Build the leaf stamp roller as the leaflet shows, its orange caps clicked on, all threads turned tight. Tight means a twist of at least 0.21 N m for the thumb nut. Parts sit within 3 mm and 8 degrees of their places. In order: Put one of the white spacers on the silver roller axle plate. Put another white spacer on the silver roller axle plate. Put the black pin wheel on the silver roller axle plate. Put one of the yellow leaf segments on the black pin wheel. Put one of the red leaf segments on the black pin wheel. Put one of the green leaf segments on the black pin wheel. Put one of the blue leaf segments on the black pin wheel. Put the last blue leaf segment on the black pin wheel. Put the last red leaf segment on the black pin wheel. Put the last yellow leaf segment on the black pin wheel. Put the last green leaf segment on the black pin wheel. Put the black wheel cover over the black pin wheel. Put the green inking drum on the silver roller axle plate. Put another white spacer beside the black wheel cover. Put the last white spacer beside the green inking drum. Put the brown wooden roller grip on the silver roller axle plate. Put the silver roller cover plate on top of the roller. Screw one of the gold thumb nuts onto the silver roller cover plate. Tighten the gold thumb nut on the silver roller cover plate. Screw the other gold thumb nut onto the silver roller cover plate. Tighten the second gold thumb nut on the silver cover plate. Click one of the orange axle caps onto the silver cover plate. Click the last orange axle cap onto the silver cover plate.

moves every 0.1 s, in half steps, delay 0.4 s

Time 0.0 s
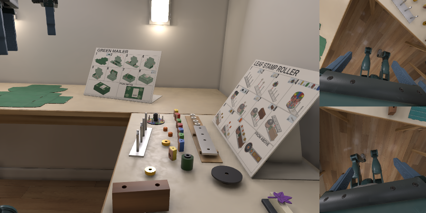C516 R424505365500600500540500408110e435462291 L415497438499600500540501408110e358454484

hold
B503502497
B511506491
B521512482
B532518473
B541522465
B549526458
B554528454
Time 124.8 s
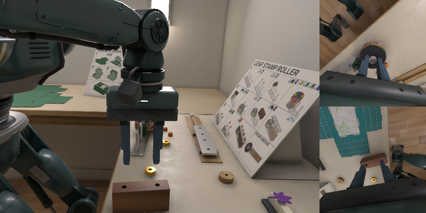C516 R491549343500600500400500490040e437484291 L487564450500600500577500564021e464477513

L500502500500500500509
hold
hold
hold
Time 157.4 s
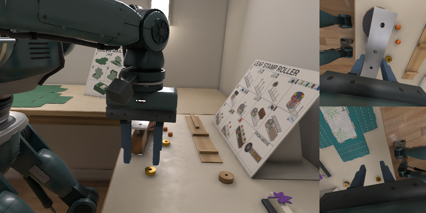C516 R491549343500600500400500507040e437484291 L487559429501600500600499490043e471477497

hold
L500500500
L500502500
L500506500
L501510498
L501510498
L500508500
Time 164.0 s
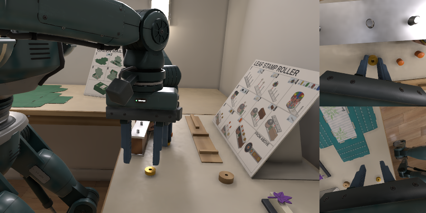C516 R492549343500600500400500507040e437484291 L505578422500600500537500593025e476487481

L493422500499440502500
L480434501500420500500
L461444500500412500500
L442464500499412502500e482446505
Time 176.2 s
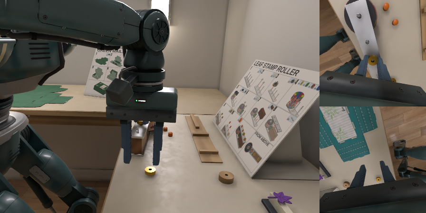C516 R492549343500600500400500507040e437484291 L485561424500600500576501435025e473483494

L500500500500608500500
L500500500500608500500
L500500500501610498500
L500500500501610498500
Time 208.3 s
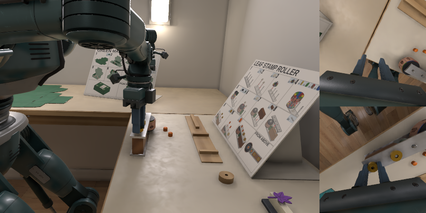C516 R484561408500600501537500593025e476488334 L485549498500600500524500403036e428487546

R500502500500582500500
R500502500500544500500
hold
hold
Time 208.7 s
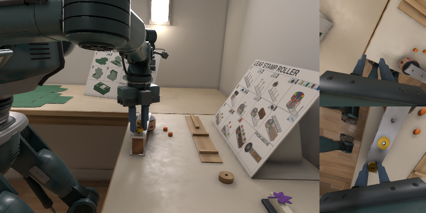C516 R484561408500600501589500546025e476489334 L485549498500600500524500403036e428487546

R500498500500484500511
R500496500500464500500
R500496500500430500500
R500498500500400500500e500496500
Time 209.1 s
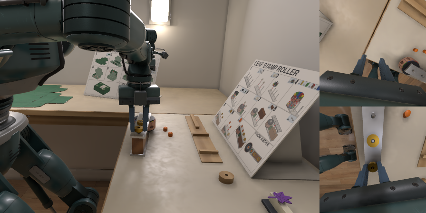C516 R484561408500600501598500519025e476489334 L485549498500600500524500403036e428487546

R500500500500386500500
R500500500500382500500
R500500500500380500500
R500500500500382500500e500498500
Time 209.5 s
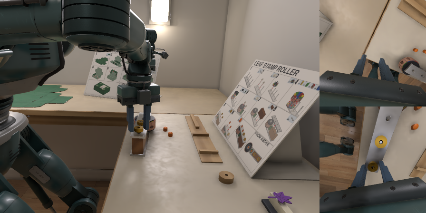C516 R484560408500600501584500554036e476489334 L485549498500600500524500403036e428487546

R500500500500384500500
R500500500500382500500
R500500500500382500500
R500500500500382500500e500496500
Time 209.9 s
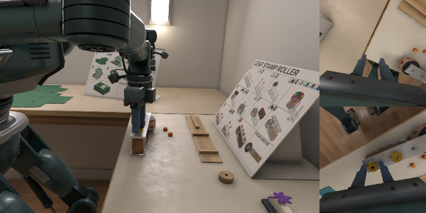C516 R484560408500600500513500599036e476489334 L485549498500600500524500403036e428487546

R500500500500382500500
R500500500500382500500
R501500498500382500500
R501500498500382500500
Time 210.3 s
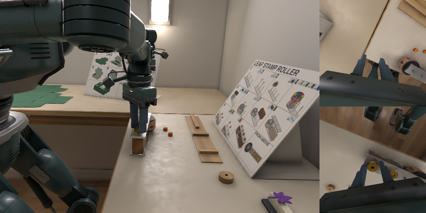C516 R484560408500600500433500574036e476489334 L485549498500600500524500403036e428487546

R500500500500382500500
R500500500499384502500
R500500500499382502500e501494503
R500500500500382500500
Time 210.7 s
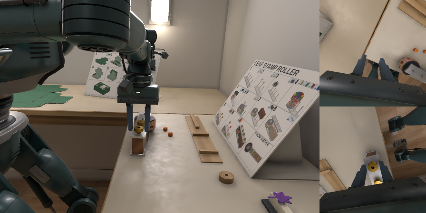C516 R484560408500600501400500496036e476489334 L485549498500600500524500403036e428487546

R500500500500382500500
R500500500500382500500
R500500500500384500500
R500500500500382500500
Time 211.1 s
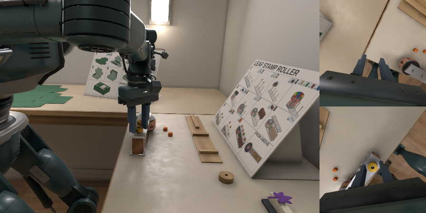C516 R484560408500600500439500421036e476489334 L485549498500600500524500403036e428487546

R500500500500382500500e501496503
R500500500500382500500
R499500502498384499500
R499500502498390499500
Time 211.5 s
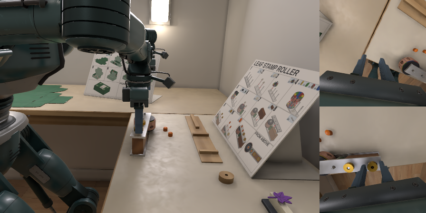C516 R484560408500600501521501402036e476490334 L485549498500600500524500403036e428487546

R500500500499430502500
hold
R500500500500496500500
hold
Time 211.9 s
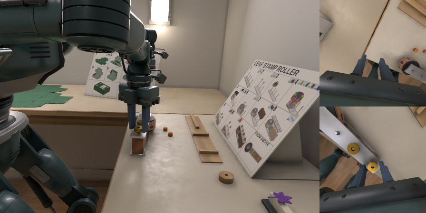C516 R484560408500600500588500453036e476490334 L485549498500600500524500403036e428486546

R500500500500504500464
R502500501500518500500
R500500500500538500500
R500500500500568500500
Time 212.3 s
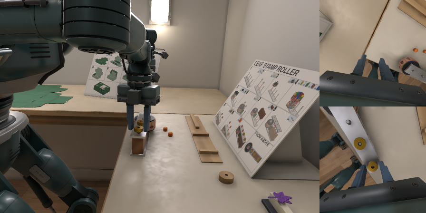C516 R484560408500600500596500473036e476490334 L485549498500600500524500403036e428486546

R500500500500594500500e499492502
R500500500501606498500
R500500500501610498500
R500500500500610500500
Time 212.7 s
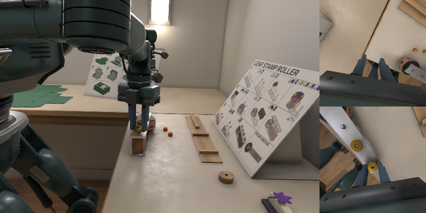C516 R484560408500600500588500453027e476490334 L485549498500600500524500403036e428486546

R500500500500608500500
R501500498500608500500
R501500498500608500500
R501500498500610500500
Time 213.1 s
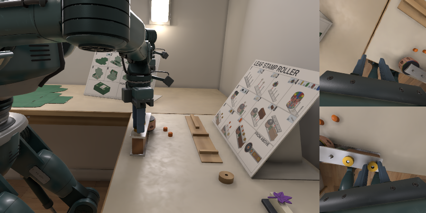C516 R484560408500600501529500404026e476489334 L485549498500600500524500403036e428488546

R501500498500610500500e500492500
R501500498500608500500
R500500500499608497500
R500500500499610497500
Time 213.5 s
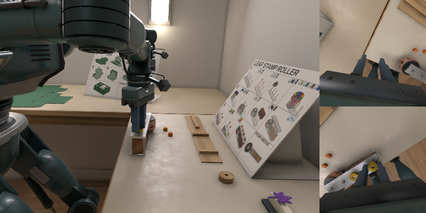C516 R484560408500600500452500412026e476490334 L485549498500600500524500403036e428488546

R500500500500608500500
R500500500500610500500
R498500499501608498500
R498500499501608498500e499492502
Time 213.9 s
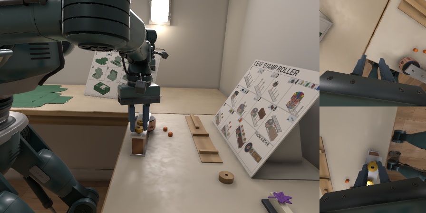C516 R484560408500600500403500474026e476489334 L485549498500600500524500403036e428487546

R500500500500610500500
R499500502500610500500
R499500502500608500500
R499500502500610500500
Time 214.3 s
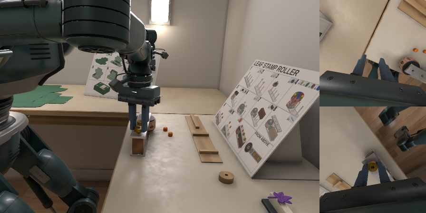C516 R484561408500600501414500552026e476490334 L485549498500600500524500403036e428487546

R500500500500610500500
R500500500500608500500
R500500500500610500500
R499500502500608500500e501492506
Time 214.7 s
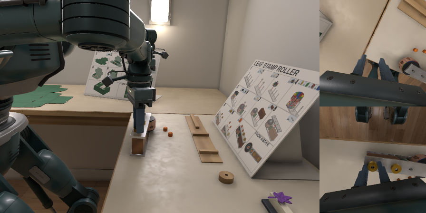C516 R484561408500600501479499598026e476489334 L485549498500600500524500403036e428488546

R499500502500608500500
R501500503500608500500
R502500501500602500500
R502500501500564500500
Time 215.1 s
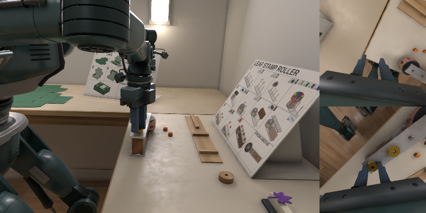C516 R484561408500600501556500583026e476489334 L485549498500600500524500403036e428488546

R500500500500524500500
hold
hold
R500500500500484500510
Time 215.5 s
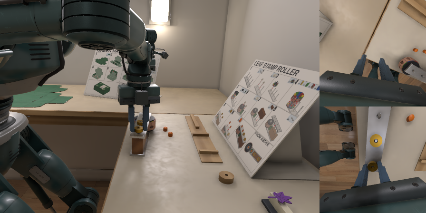C516 R484561408500600500597500523026e476489334 L485549498500600500524500403036e428487546

R500500500500464500509
R500500500500430500500
R500500500500400500500
R500500500500386500500
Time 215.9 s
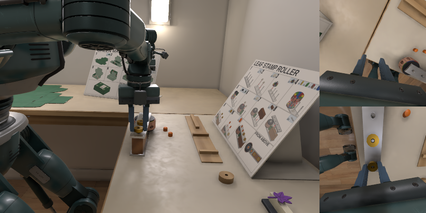C516 R484561408500600500598500520027e476489334 L485549498500600500524500403036e428487546

R500500500500382500500e500496500
R500500500500382500500
R500500500500380500500
R500502500500382500500
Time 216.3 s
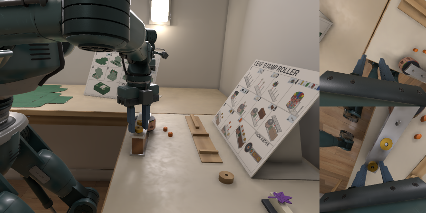C516 R484561408500600500571500570035e476489334 L485549498500600500524500403036e428487546

R501500498500384500500
R500500500500382500500e500496500
R500500500500384500500
R500500500500380500500
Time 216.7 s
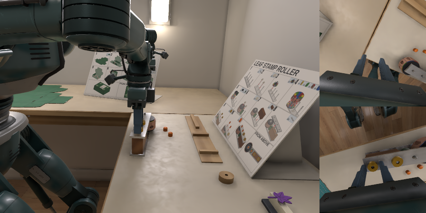C516 R484561408500600501492499600035e476489334 L485549498500600500524500403036e428487546

R500500500500380500500
R500500500500382500500
R500500500500382500500e501498503
R500500500500382500500
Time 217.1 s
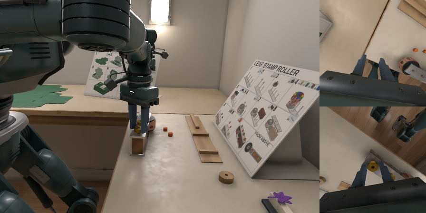C516 R484561408500600501419500558035e476489334 L485549498500600500524500403036e428487546

R500500500500382500500
R500500500500384500500
R500498500498384499500
R500500500498382499500
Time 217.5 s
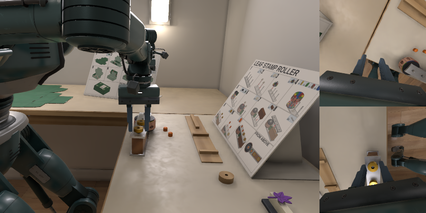C516 R484561408500600501403500474035e476490334 L485549498500600500524500403036e428487546

R500500500499382502500e501496503
R500500500499382502500
R502500501500382500500
R500500500500380500500
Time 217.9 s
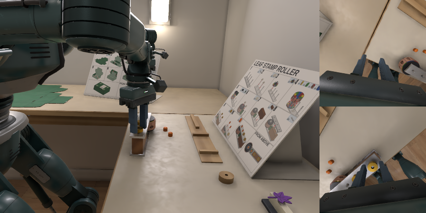C516 R484560408501600500457501410035e476490334 L485549498500600500524500403036e428487546

R500500500500382500500
R500500500499382502500e501494503
R500500500499390502500
R500500500500432500500
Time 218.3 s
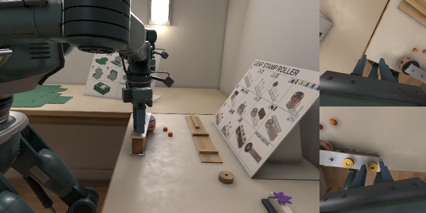C516 R484561408500600501542500409035e476490334 L485549498500600500524500403036e428487546

R500500500
R500500500500496500500
hold
hold
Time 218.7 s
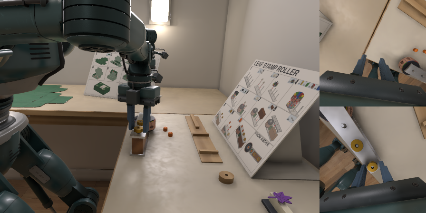C516 R484561408500600500595501468035e476489334 L485549498500600500524500403036e428487546

R500500500500518500465
R500500500500540500500
R500500500500570500500
R500500500500594500500
R500500500500606500500
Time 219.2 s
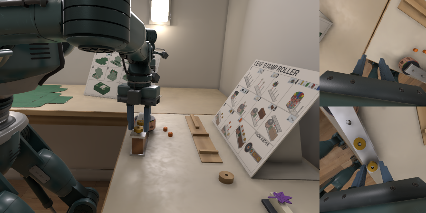C516 R484561408500600500596500472035e476490334 L485549498500600500524500403036e428487546

R500500500500608500500e500496500
R501500498500608500500
R501500498498610499500
R500500500498608499500
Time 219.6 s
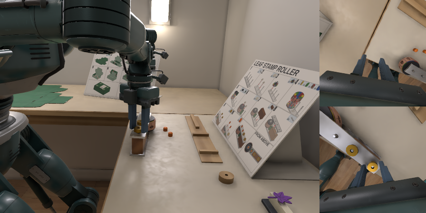C516 R484561408500600500572501431035e476490334 L485549498500600500524500403036e428487546

R500500500501610498500e498496499
R500500500501608498500
R500500500500610500500
R500500500500610500500
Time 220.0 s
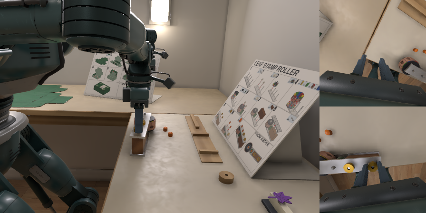C516 R484561408500600500500500400026e476490334 L485549498500600500524500403036e428487546

R500500500500608500500
R500500500500608500500
R500500500501608498500e500494500
R500500500501610498500
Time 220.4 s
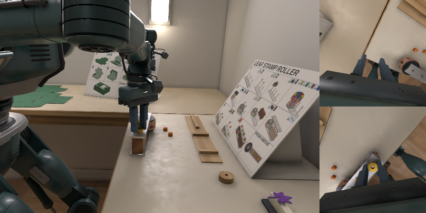C516 R484561408500600500428500431025e476489334 L485549498500600500524500403036e428488546

R500500500501610498500
R502500501501610498500
R502500501500610500500
R502500501500608500500e501494503
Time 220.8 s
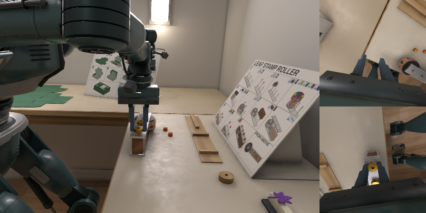C516 R484561408500600500400500504025e476489334 L485549498500600500524500403036e428487546

R500500500501608498500
R500500500501610498500
R500500500500608500500
R500500500500608500500
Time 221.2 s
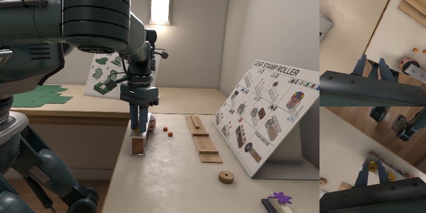C516 R484561408500600500435500576025e476490334 L485549498500600500524500403036e428487546

R500500500500610500500e501498503
R500500500500608500500
R500500500500610500500
R500500500500610500500
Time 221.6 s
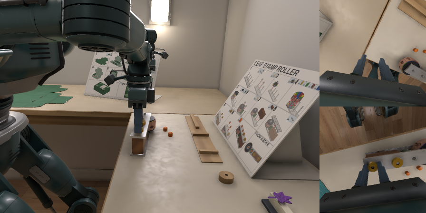C516 R484561408500600501508499600025e476489334 L485549498500600500524500403036e428487546

R500500500500602500500e500496500
R500500500500564500500
R498500499500524500500
hold
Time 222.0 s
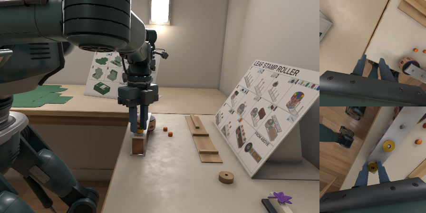C516 R484561408500600500578500563025e476489334 L485549498500600500524500403036e428487546

hold
R501500498500484500511
R500500500500464500500
R500500500500430500500
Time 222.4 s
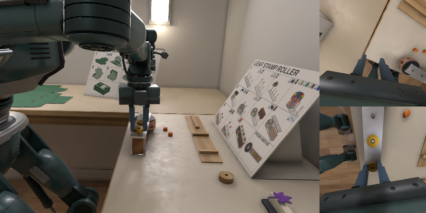C516 R484561408500600500598500518025e476489334 L485549498500600500524500403036e428487546

R500500500500398500500
R500500500500386500500e500496500
R500500500500384500500
R500500500500384500500
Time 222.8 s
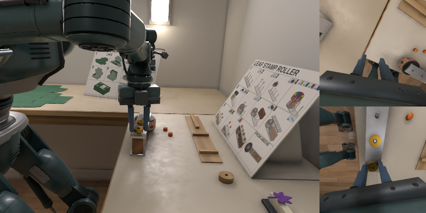C516 R484561408500600500595500530035e476489334 L485549498500600500524500403036e428487546

R498500499500380500500
R500498500500380500500
R500498500500382500500
R500500500500382500500e499494502
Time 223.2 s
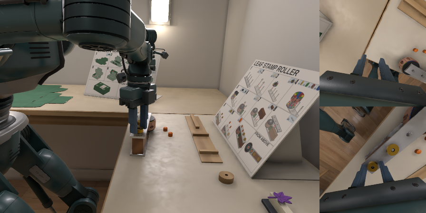C516 R484561408500600500546500589036e476489334 L485549498500600500524500403036e428487546

R500502500500382500500
R500500500499382502500
R501498498500382500500
R500500500500384500500
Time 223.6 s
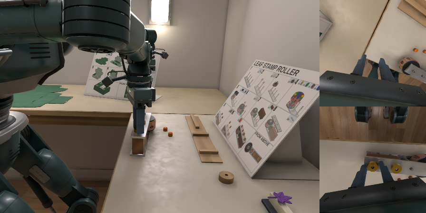C516 R484561408500600500460500592036e476490334 L485549498500600500524500403036e428487546

R500500500500384500500e500496500
R502500501500384500500
R502500501500382500500
R500502500499382502500
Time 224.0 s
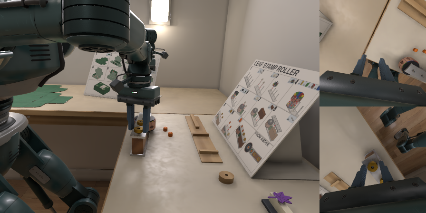C516 R484561408500600500404500528036e476490334 L485549498500600500524500403036e428488546

R500500500499382502500
R500500500500384500500e500496500
R500500500500384500500
R500500500500382500500
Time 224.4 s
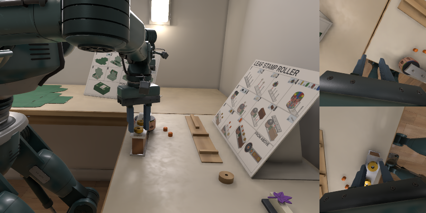C516 R484561408500600501417500445036e476490334 L485549498500600500524500403036e428487546

R500500500500380500500
R500500500500382500500
R500500500500384500500e501496503
R500500500500382500500
